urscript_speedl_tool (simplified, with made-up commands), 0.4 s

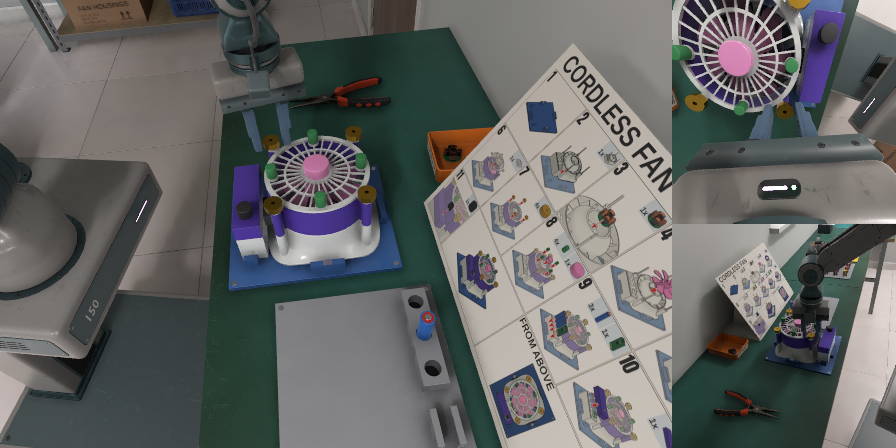R -115 417 494, 0 100 -1, -95 0 -30, 32. Camera 542, -4 78 62, 100 5 0

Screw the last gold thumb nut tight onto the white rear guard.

speedl(in_tool([0.002, 0.001, 0.002, 0.00, -0.01, -2.24]), a=5)
rq_move(182)
